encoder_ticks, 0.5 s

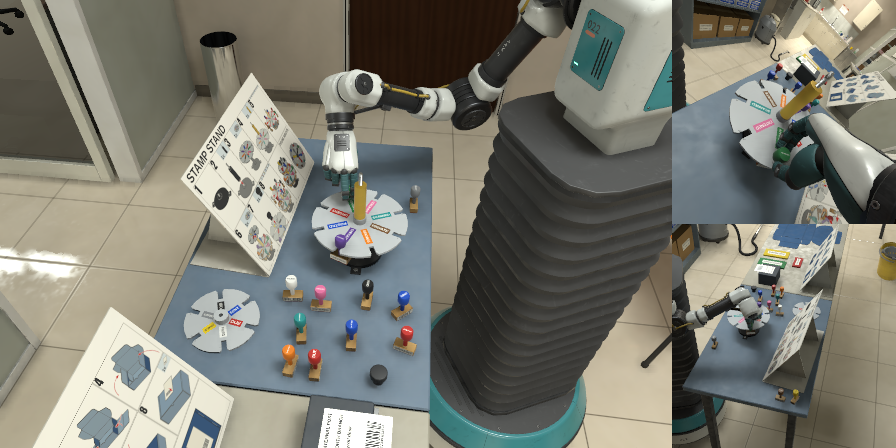R joints 13 17 103 55 -98 -58, 433 -207 117, 0 4 -100, 29 96 3, 19, tips 15 31 124, 24 65 125, 6 65 125, -10 43 56, -22 42 51. Torso joints 445. Base. Camera 713 628 888, -20 -68 -71, -95 30 -1
2201,2244,3217,2676,930,1391,19,15,31,124,24,65,125,6,65,125,-10,43,56,-22,42,51,445,0,0,2048

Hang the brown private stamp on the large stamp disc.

2201,2242,3216,2674,931,1389,28,15,26,124,23,69,125,6,69,125,-10,40,60,-22,41,54,445,0,0,2048
